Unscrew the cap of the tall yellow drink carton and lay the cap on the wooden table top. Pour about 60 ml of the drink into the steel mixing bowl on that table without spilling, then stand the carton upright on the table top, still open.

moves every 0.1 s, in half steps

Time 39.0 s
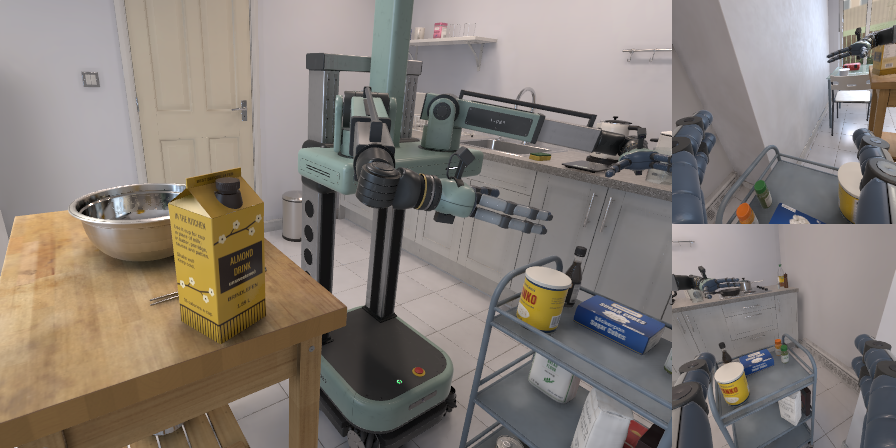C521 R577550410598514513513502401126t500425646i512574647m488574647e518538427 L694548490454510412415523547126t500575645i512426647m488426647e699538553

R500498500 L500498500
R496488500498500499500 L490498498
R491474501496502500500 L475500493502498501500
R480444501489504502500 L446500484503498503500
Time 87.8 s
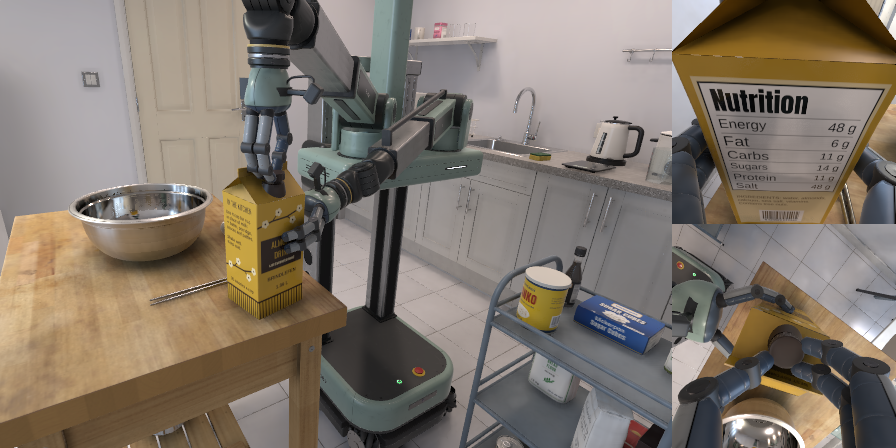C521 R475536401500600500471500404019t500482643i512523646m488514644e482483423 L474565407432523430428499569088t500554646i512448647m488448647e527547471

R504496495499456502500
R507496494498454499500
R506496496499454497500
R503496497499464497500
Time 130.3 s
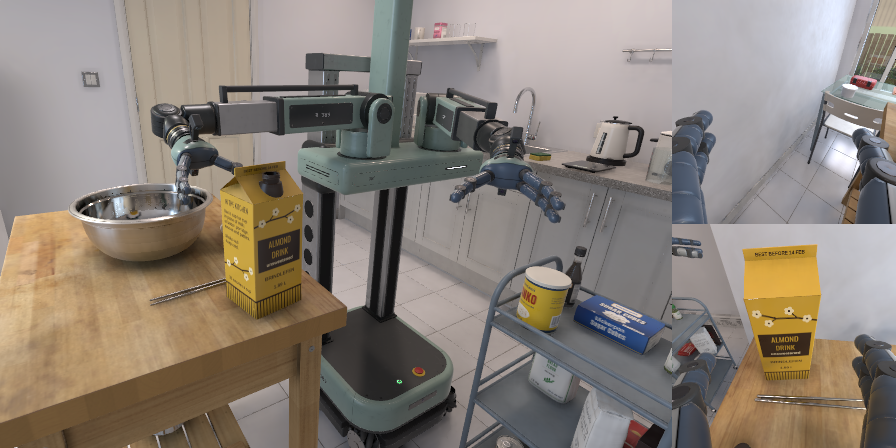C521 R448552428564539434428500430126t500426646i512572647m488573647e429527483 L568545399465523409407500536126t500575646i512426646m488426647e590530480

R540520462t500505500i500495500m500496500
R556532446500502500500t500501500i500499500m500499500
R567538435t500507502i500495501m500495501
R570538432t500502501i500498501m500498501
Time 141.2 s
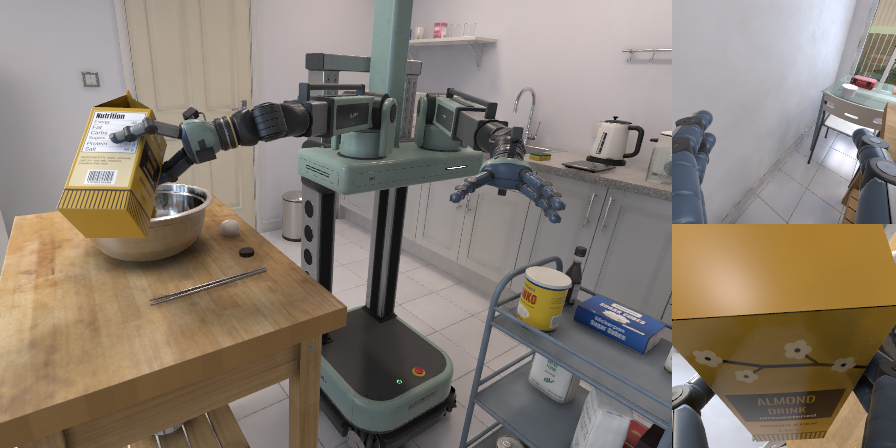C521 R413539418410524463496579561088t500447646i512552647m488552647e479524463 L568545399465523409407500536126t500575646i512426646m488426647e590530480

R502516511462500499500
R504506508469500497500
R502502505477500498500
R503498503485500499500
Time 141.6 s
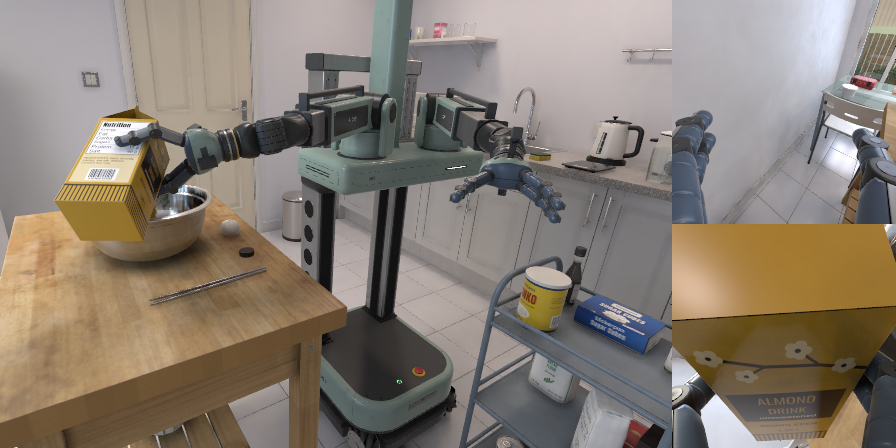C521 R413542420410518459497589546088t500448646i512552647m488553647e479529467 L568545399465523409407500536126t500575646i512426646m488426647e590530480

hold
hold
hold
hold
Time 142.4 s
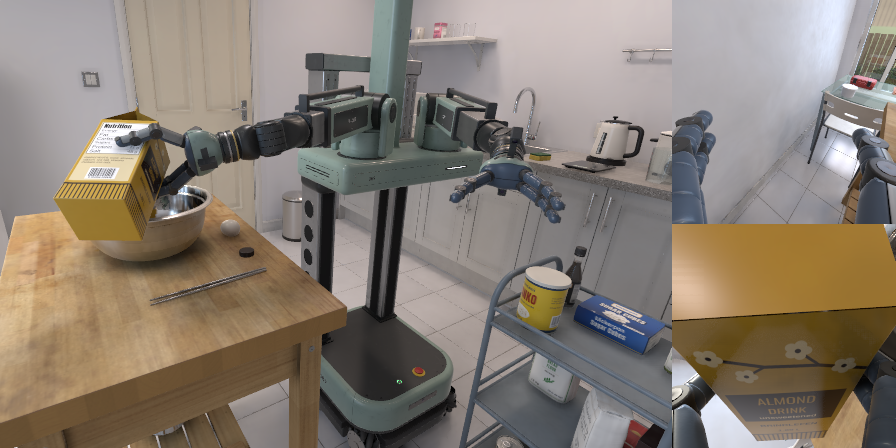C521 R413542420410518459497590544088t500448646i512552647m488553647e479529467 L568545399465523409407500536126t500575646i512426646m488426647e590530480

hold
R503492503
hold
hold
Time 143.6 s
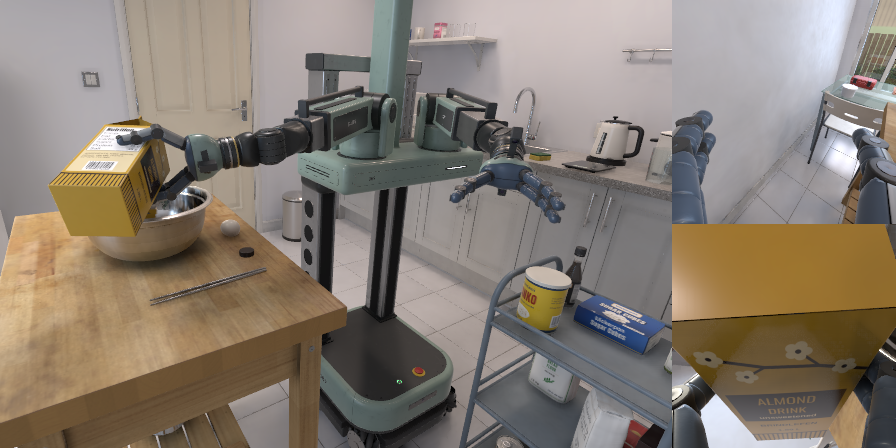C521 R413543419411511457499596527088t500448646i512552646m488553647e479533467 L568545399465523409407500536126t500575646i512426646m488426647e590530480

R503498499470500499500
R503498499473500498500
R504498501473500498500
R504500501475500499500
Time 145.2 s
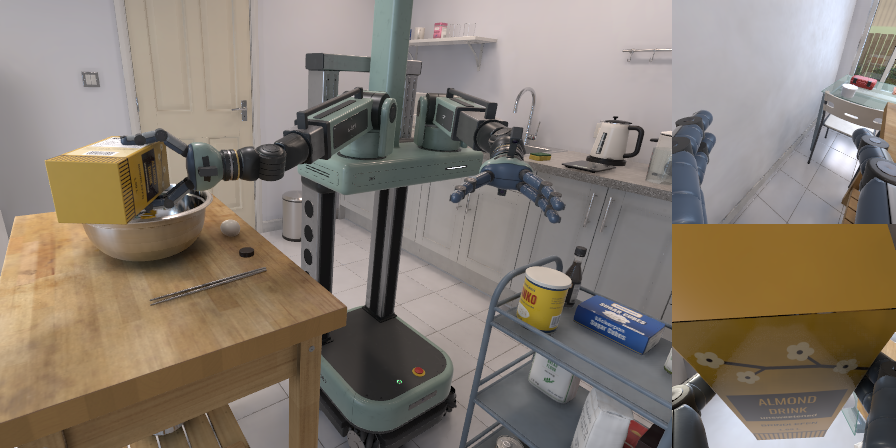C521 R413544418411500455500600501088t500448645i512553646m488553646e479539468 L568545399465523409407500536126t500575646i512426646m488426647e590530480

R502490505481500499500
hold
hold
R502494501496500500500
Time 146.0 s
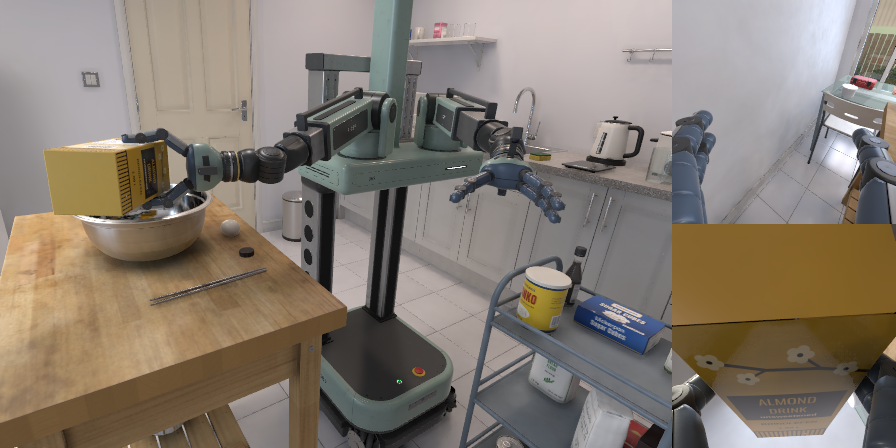C521 R413543419411497455501600492088t500448645i512553646m488553646e479540468 L568545399465523409407500536126t500575646i512426646m488426647e590530480

hold
R503492503493500502500
R502492505489500500500
R502492505489500500500
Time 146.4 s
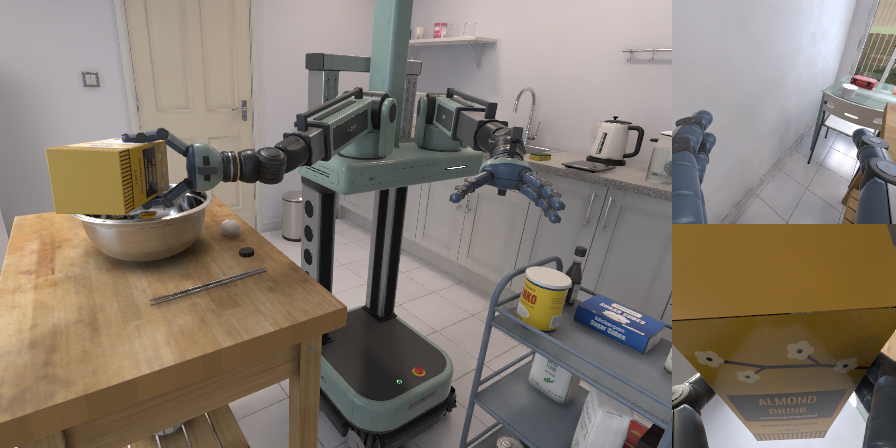C521 R413543419411496455501600490088t500448645i512553646m488553646e479540468 L568545399465523409407500536126t500575646i512426646m488426647e590530480

hold
hold
hold
hold
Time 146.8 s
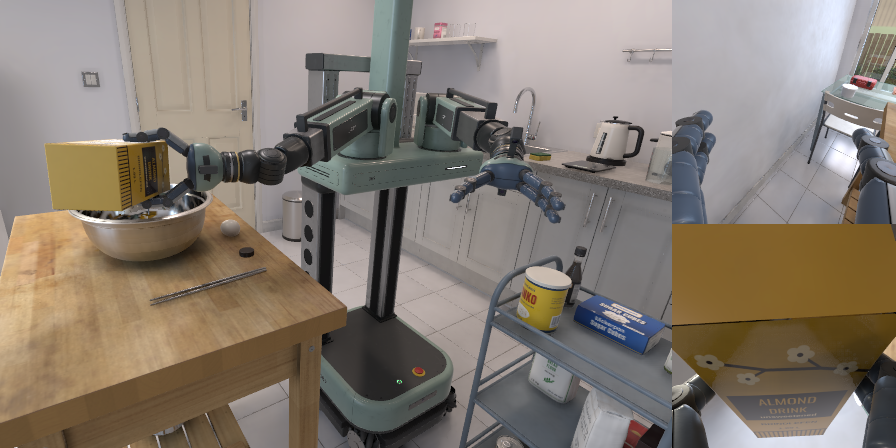C521 R413543419411495455501599488088t500448645i512553646m488553646e479541468 L568545399465523409407500536126t500575646i512426646m488426647e590530480

hold
hold
hold
hold
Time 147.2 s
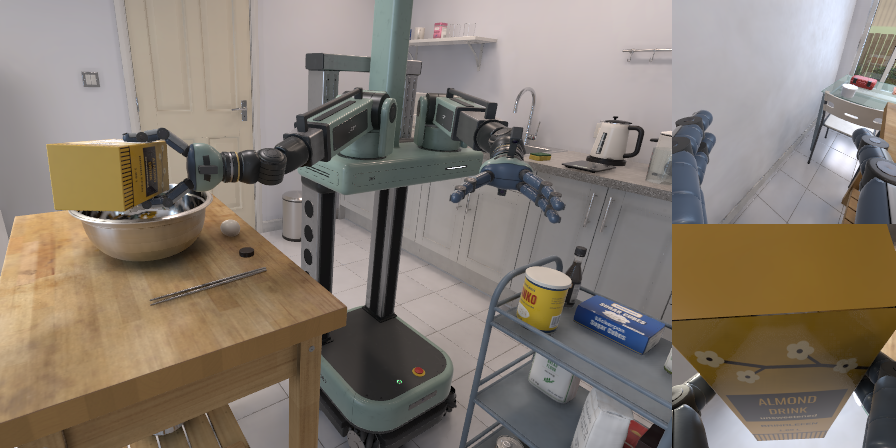C521 R413543419411495455501599488088t500448645i512553646m488553646e479541468 L568545399465523409407500536126t500575646i512426646m488426647e590530480

R504494501496500500500
R503492503494500500500
hold
hold
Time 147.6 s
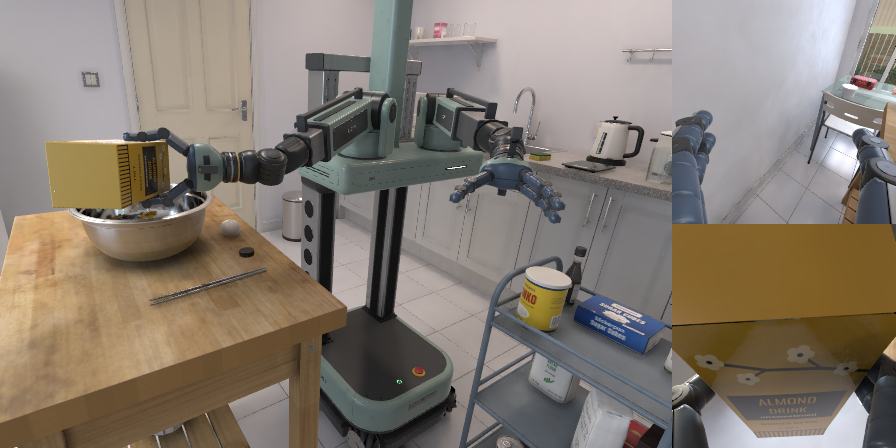C521 R413543419411495455501599486088t500448645i512553646m488553646e479541468 L568545399465523409407500536126t500575646i512426646m488426647e590530480

hold
R502494501
hold
hold
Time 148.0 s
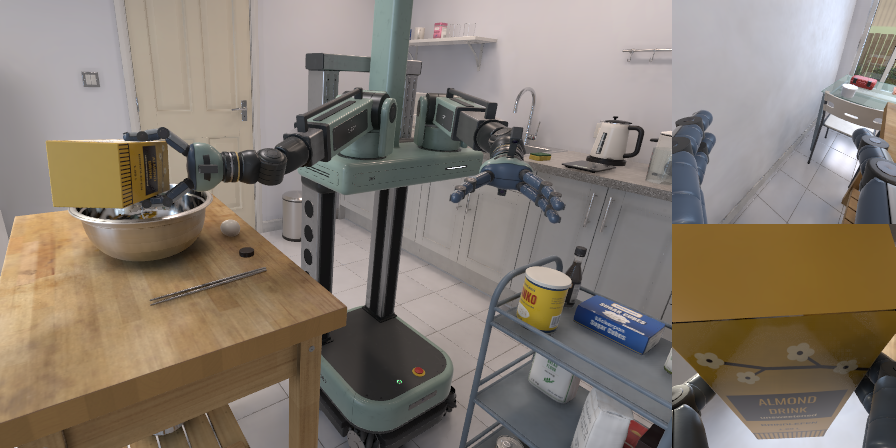C521 R413543419411495455501599485088t500448645i512553646m488553646e479541468 L568545399465523409407500536126t500575646i512426646m488426647e590530480

hold
hold
hold
hold
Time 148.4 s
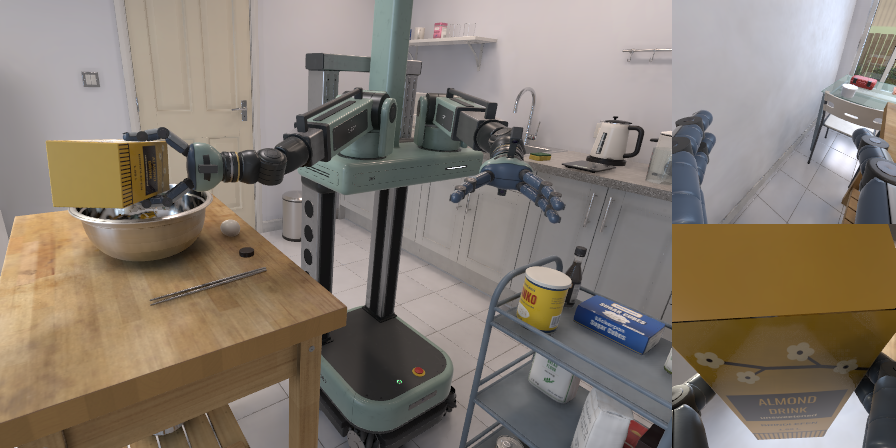C521 R413543419411495455501599485088t500448645i512553646m488553646e479541468 L568545399465523409407500536126t500575646i512426646m488426647e590530480

hold
hold
hold
hold
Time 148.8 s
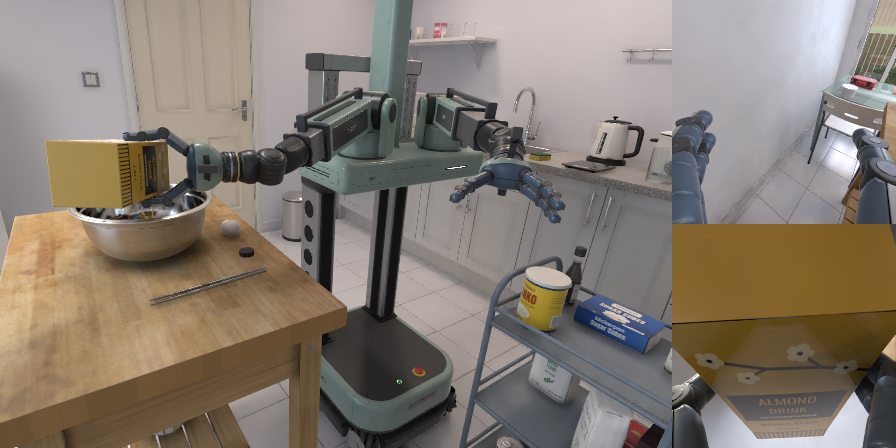C521 R413543419411495455501599485088t500448645i512553646m488553646e479541468 L568545399465523409407500536126t500575646i512426646m488426647e590530480

hold
hold
hold
hold
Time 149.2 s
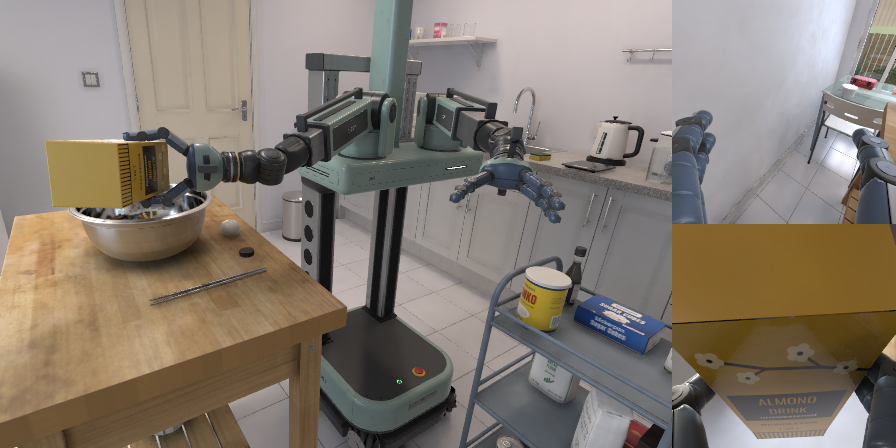C521 R413543419411495455501599485088t500448645i512553646m488553646e479541468 L568545399465523409407500536126t500575646i512426646m488426647e590530480

hold
hold
R502496501506500502500
R503498499512500502500
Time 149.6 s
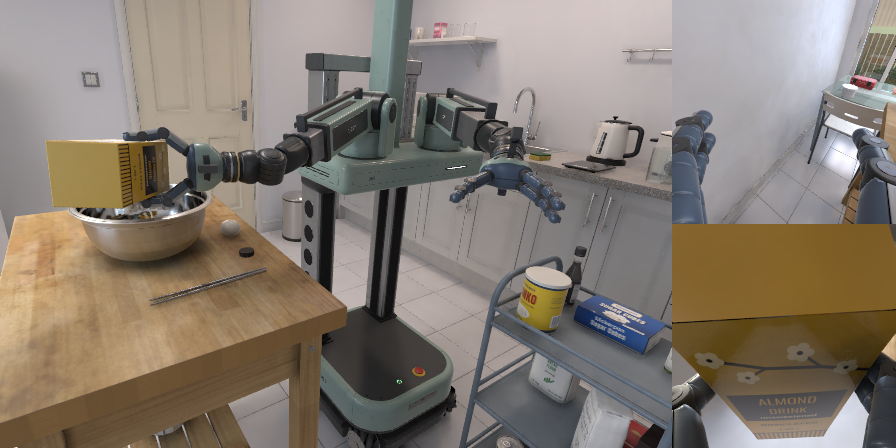C521 R413543419411495455501599486088t500448645i512553646m488553646e479541468 L568545399465523409407500536126t500575646i512426646m488426647e590530480

R503500497520500503500
R503500497526500504500
R503498497529500502500
R503492499529500502500
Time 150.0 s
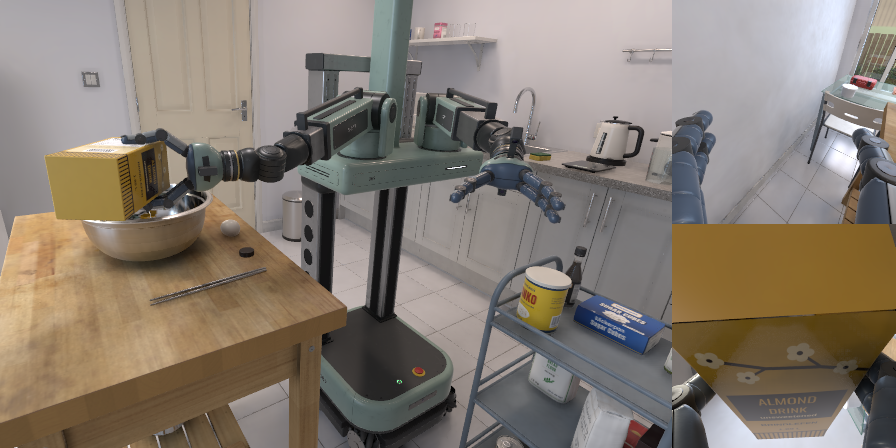C521 R413544419411500455500600499088t500448645i512553646m488553646e479539468 L568545399465523409407500536126t500575646i512426646m488426647e590530480

R504490500527500502500
R504490501523500502500
R504492501
hold
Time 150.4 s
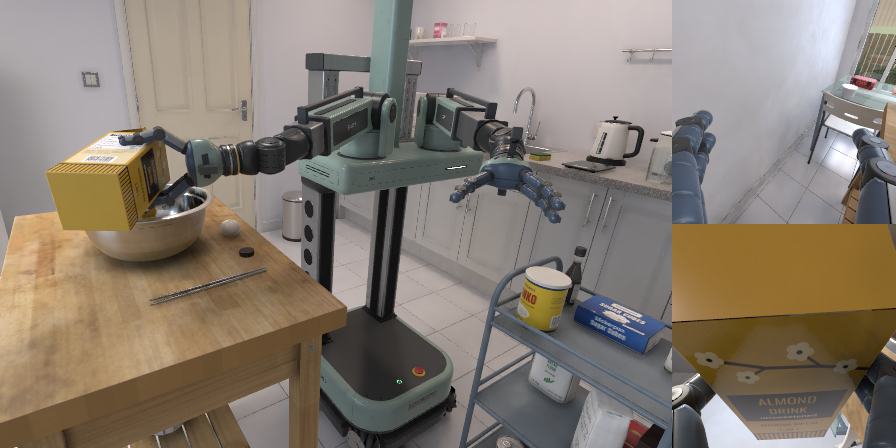C521 R413543418411506455499599514088t500448645i512553646m488553646e479536468 L568545399465523409407500536126t500575646i512426646m488426647e590530480

hold
hold
hold
hold
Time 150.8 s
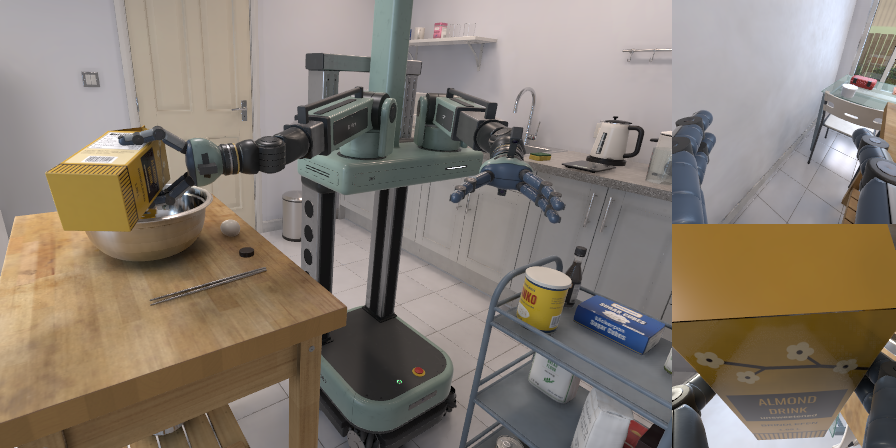C521 R413543418411506455499599515088t500448645i512553646m488553646e479536468 L568545399465523409407500536126t500575646i512426646m488426647e590530480

hold
hold
hold
hold
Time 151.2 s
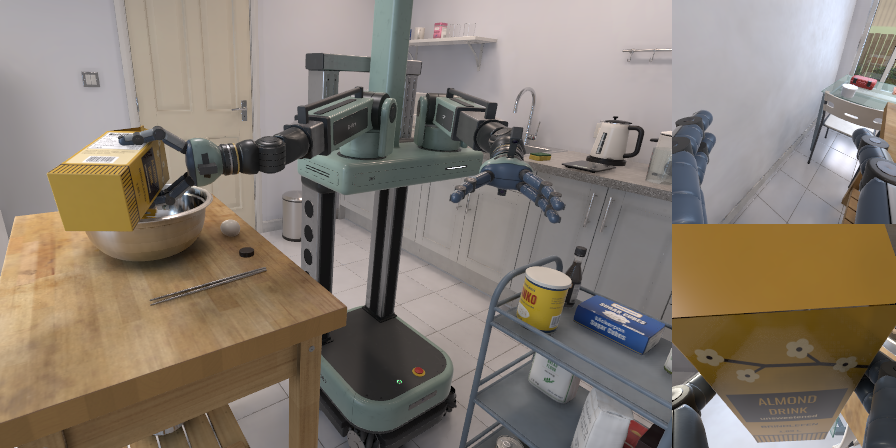C521 R413543418411506455499599514088t500448645i512553646m488553646e479536468 L568545399465523409407500536126t500575646i512426646m488426647e590530480

hold
hold
hold
hold
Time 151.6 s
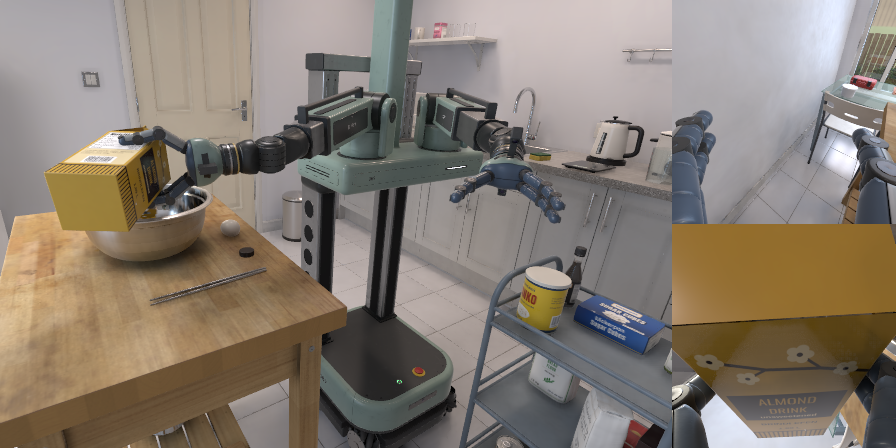C521 R413543418411506455499599514088t500448645i512553646m488553646e479536468 L568545399465523409407500536126t500575646i512426646m488426647e590530480

hold
hold
hold
hold
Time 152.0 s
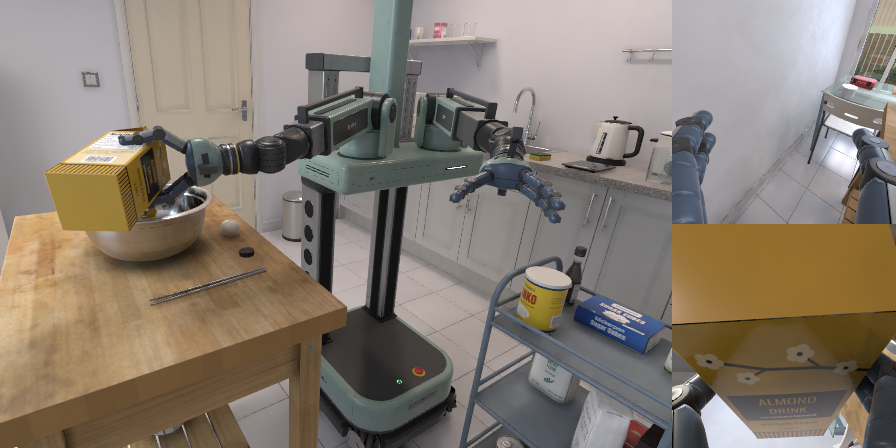C521 R413543418411506455499599514088t500448645i512553646m488553646e479536468 L568545399465523409407500536126t500575646i512426646m488426647e590530480

hold
hold
hold
hold
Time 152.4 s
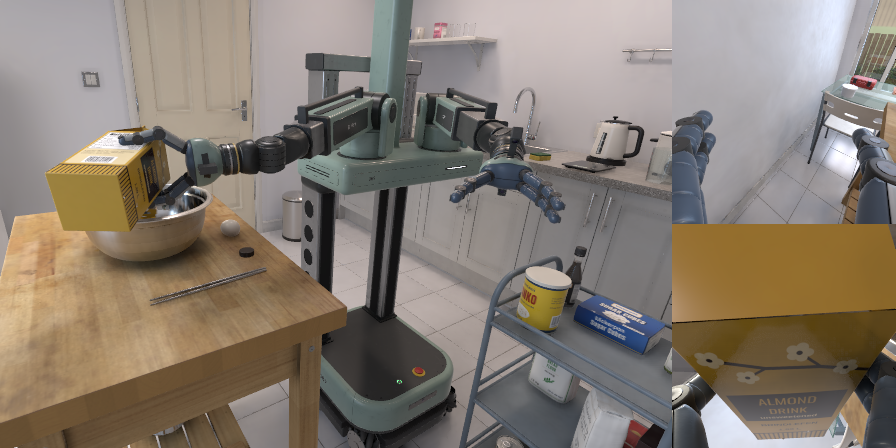C521 R413543418411506455499599514088t500448645i512553646m488553646e479536468 L568545399465523409407500536126t500575646i512426646m488426647e590530480

hold
hold
hold
hold
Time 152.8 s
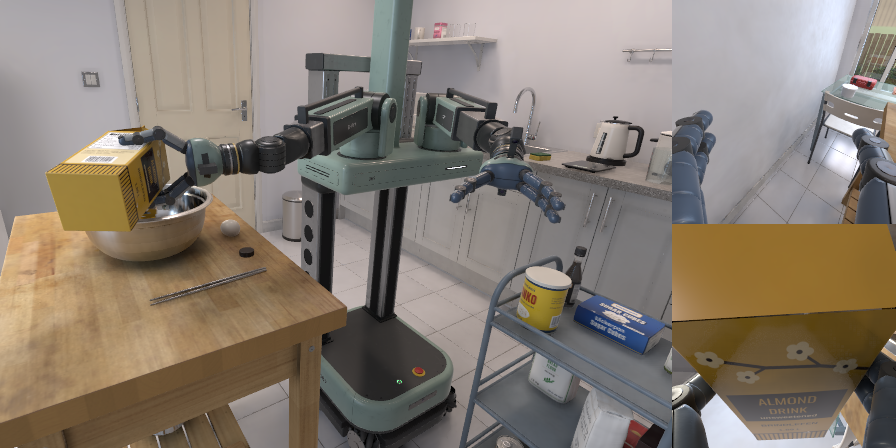C521 R413543418411506455499599514088t500448645i512553646m488553646e479536468 L568545399465523409407500536126t500575646i512426646m488426647e590530480

hold
hold
hold
hold
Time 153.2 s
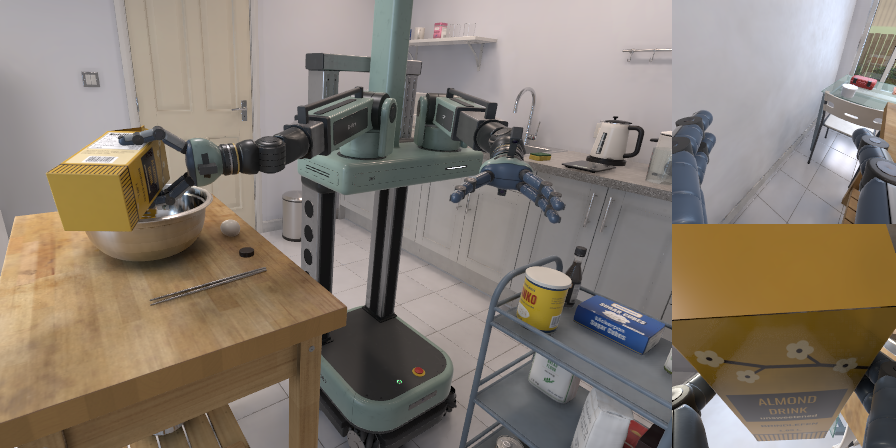C521 R413543418411506455499599514088t500448645i512553646m488553646e479536468 L568545399465523409407500536126t500575646i512426646m488426647e590530480

hold
hold
hold
hold
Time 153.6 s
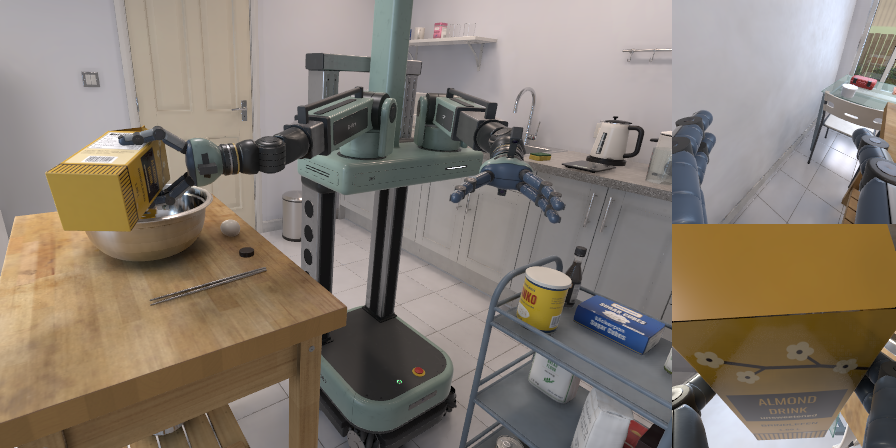C521 R413543418411506455499599514088t500448645i512553646m488553646e479536468 L568545399465523409407500536126t500575646i512426646m488426647e590530480

hold
hold
hold
hold
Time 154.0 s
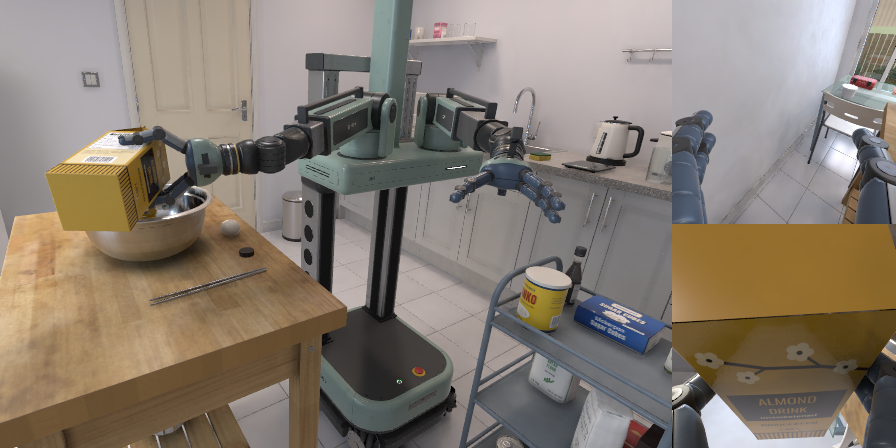C521 R413543418411506455499599514088t500448645i512553646m488553646e479536468 L568545399465523409407500536126t500575646i512426646m488426647e590530480

hold
hold
hold
hold
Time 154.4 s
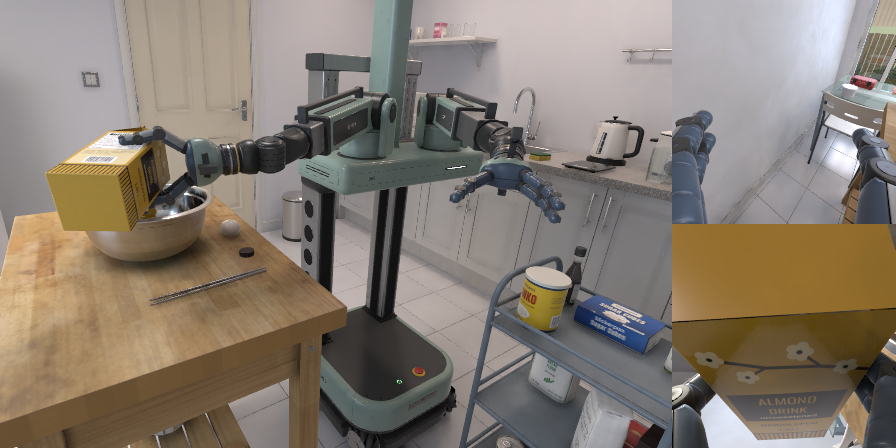C521 R413543418411506455499599514088t500448645i512553646m488553646e479536468 L568545399465523409407500536126t500575646i512426646m488426647e590530480

hold
hold
hold
hold
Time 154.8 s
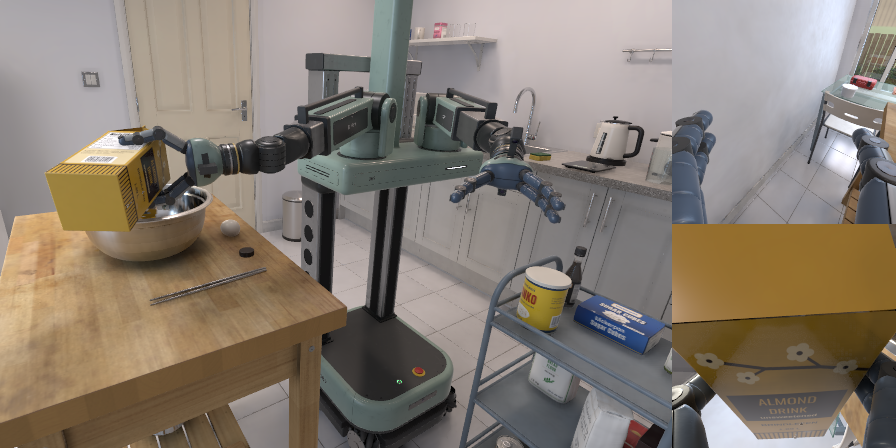C521 R413543418411506455499599514088t500448645i512553646m488553646e479536468 L568545399465523409407500536126t500575646i512426646m488426647e590530480

hold
hold
hold
hold
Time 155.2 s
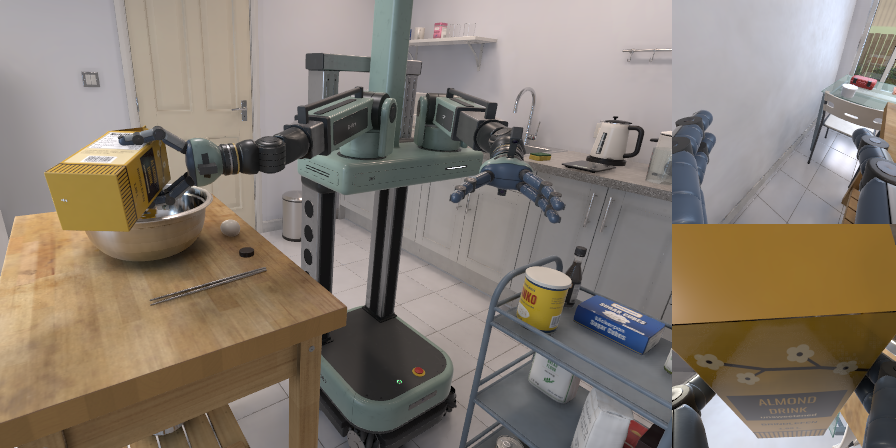C521 R413543418411506455499599514088t500448645i512553646m488553646e479536468 L568545399465523409407500536126t500575646i512426646m488426647e590530480

hold
hold
hold
hold
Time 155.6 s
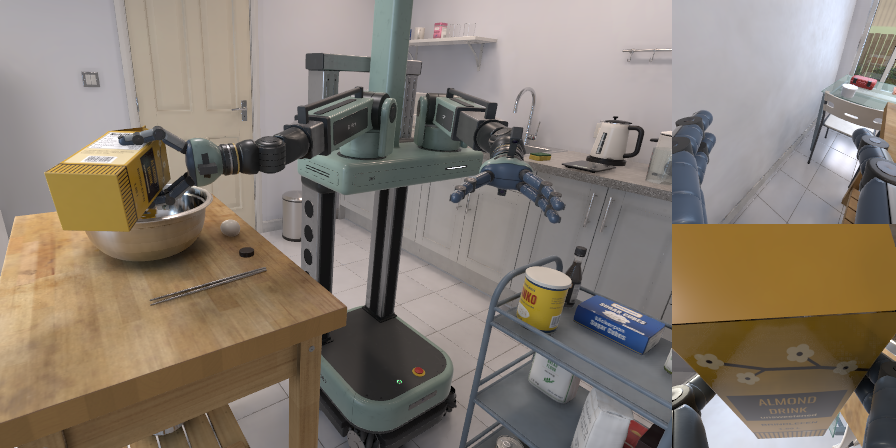C521 R413543418411506455499599514088t500448645i512553646m488553646e479536468 L568545399465523409407500536126t500575646i512426646m488426647e590530480

hold
hold
hold
hold
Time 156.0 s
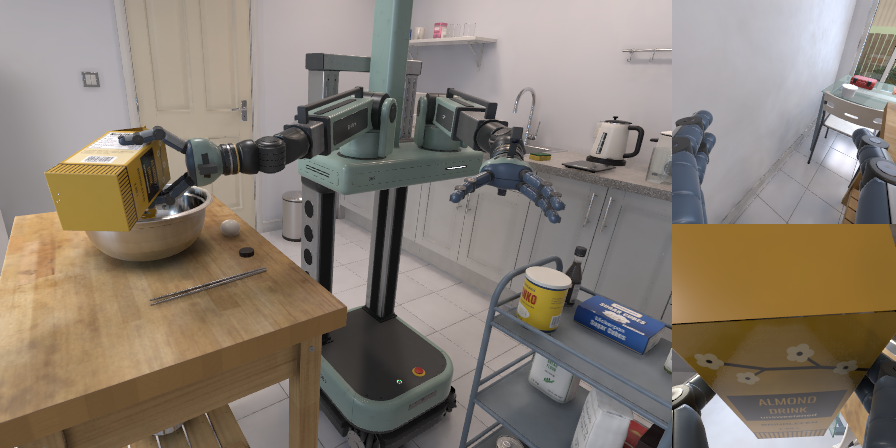C521 R413543418411506455499599514088t500448645i512553646m488553646e479536468 L568545399465523409407500536126t500575646i512426646m488426647e590530480

hold
hold
hold
hold
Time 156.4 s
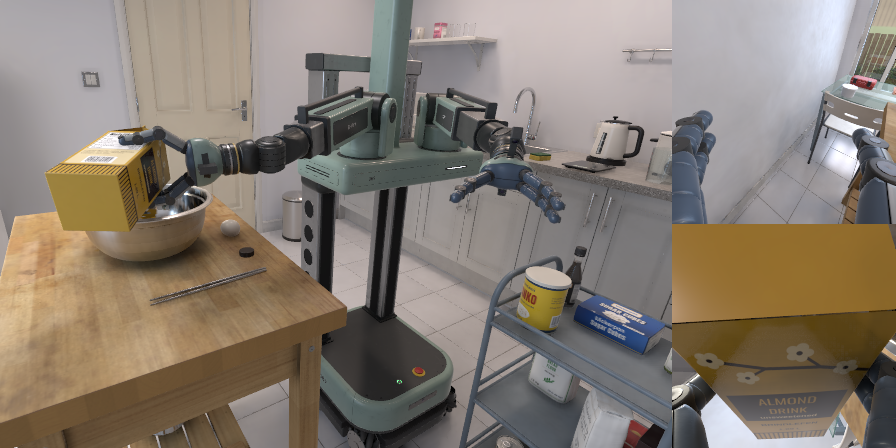C521 R413543418411506455499599514088t500448645i512553646m488553646e479536468 L568545399465523409407500536126t500575646i512426646m488426647e590530480

hold
hold
hold
hold
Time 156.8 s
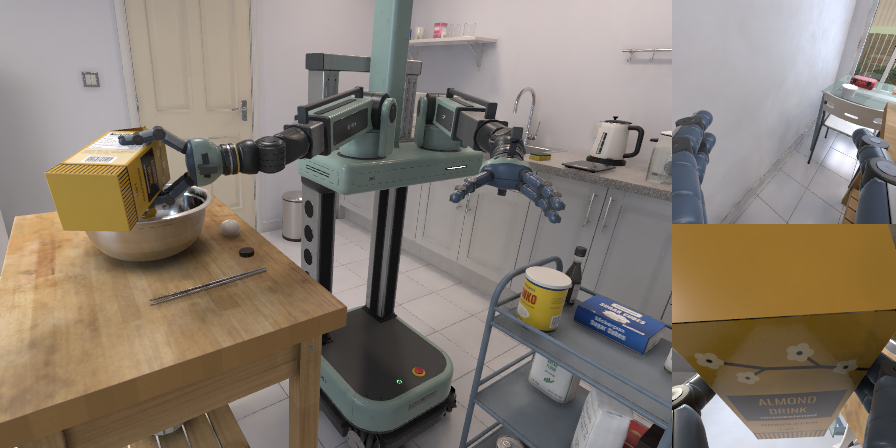C521 R413543418411506455499599514088t500448645i512553646m488553646e479536468 L568545399465523409407500536126t500575646i512426646m488426647e590530480

hold
hold
hold
hold
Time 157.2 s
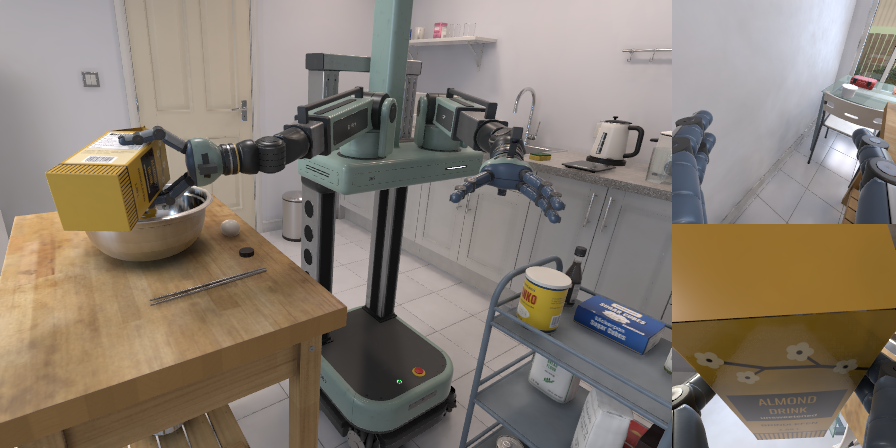C521 R413543418411506455499599514088t500448645i512553646m488553646e479536468 L568545399465523409407500536126t500575646i512426646m488426647e590530480

hold
hold
hold
hold
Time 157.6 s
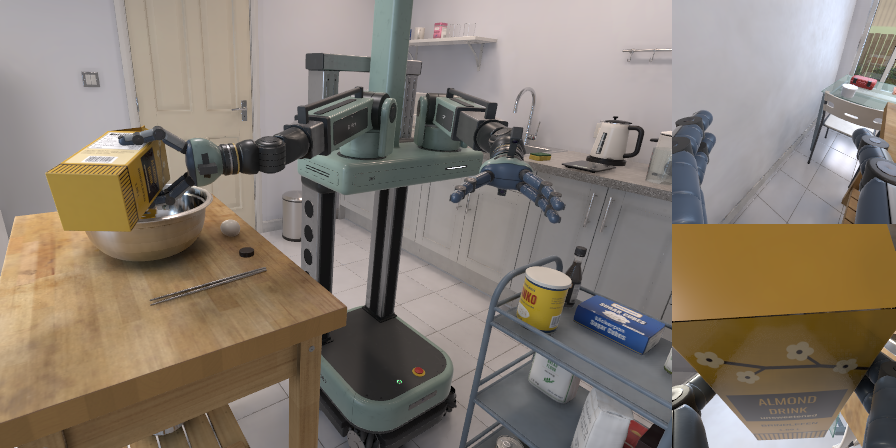C521 R413543418411506455499599514088t500448645i512553646m488553646e479536468 L568545399465523409407500536126t500575646i512426646m488426647e590530480

hold
hold
hold
hold
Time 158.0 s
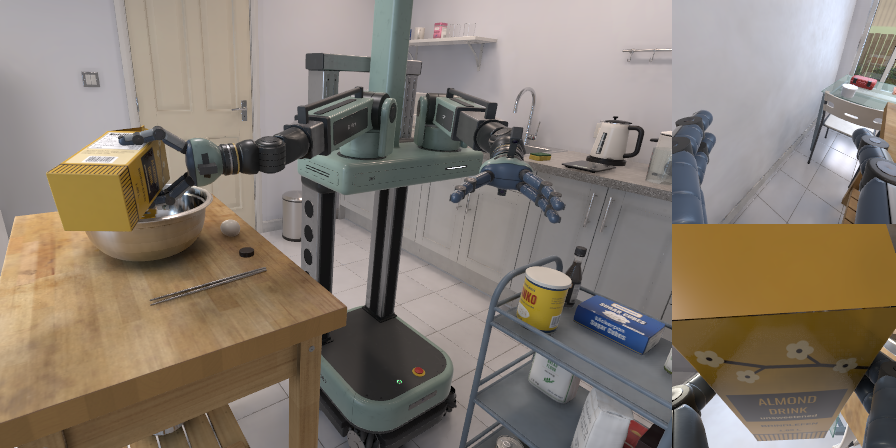C521 R413543418411506455499599514088t500448645i512553646m488553646e479536468 L568545399465523409407500536126t500575646i512426646m488426647e590530480

hold
hold
hold
hold
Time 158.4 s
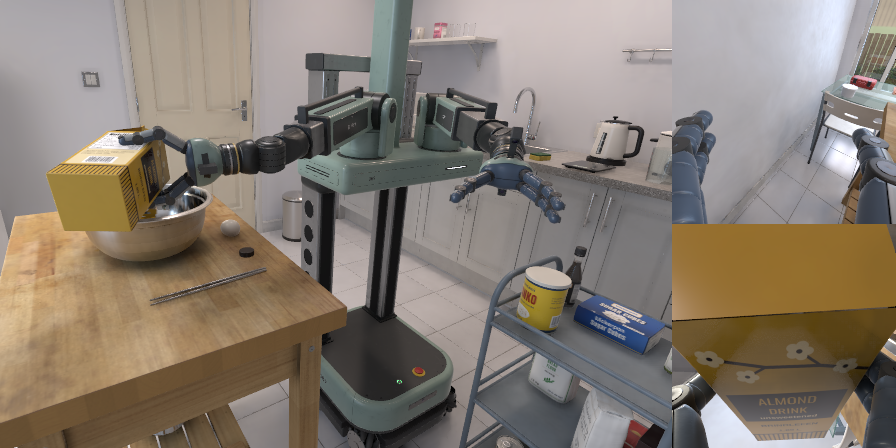C521 R413543418411506455499599514088t500448645i512553646m488553646e479536468 L568545399465523409407500536126t500575646i512426646m488426647e590530480

hold
hold
hold
hold
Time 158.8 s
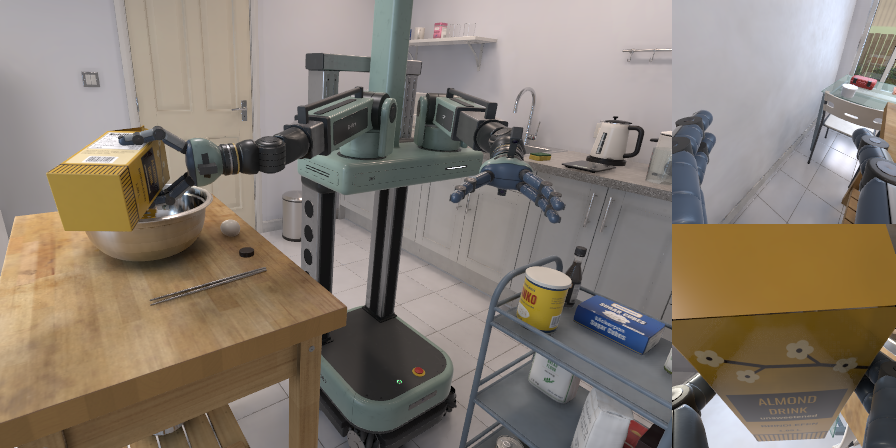C521 R413543418411506455499599514088t500448645i512553646m488553646e479536468 L568545399465523409407500536126t500575646i512426646m488426647e590530480

hold
hold
hold
hold
